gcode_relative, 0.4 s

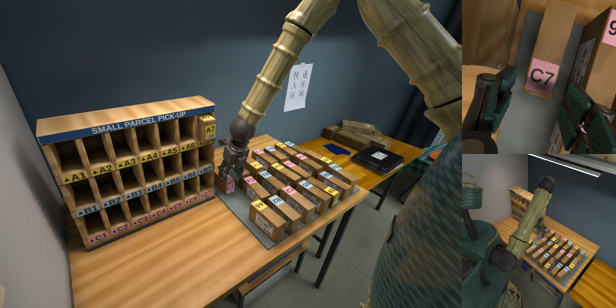R 709 -161 115, 24 -9 -97, -34 -94 1, 60. Base. Camera 272 433 649, 51 -69 -51, -79 -61 4

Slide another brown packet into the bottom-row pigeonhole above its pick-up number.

G91 G1 X0.4 Y-0.8 Z-51.2
